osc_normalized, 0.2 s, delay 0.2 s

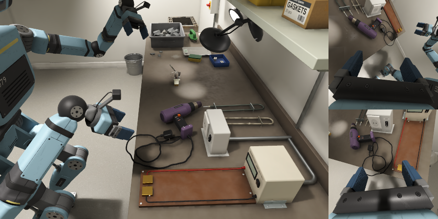R 624 -283 240, 71 31 -63, 39 -92 -2, 86. L 644 245 368, 32 -71 -63, -65 -64 40, 94. Camera 744 -844 720, 2 80 -60, 100 -3 -1

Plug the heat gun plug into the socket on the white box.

[0.163, 0.173, -0.112, -0.028, 0.038, -0.134, -0.74, 0.000, 0.000, 0.000, 0.000, 0.000, 0.000, -1.00]
